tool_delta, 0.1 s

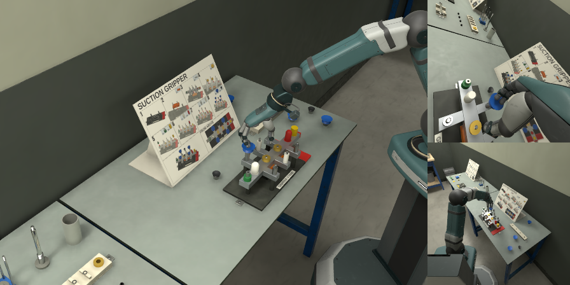R 186 929 1186, 14 99 -1, -99 14 2, 50, tips 15 14 124, 24 79 125, 6 79 125. Base. Camera 1906, 3 62 78, 100 -5 0

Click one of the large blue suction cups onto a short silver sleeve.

R500498490502500500501t500500500i500501501m500502500 B500500500
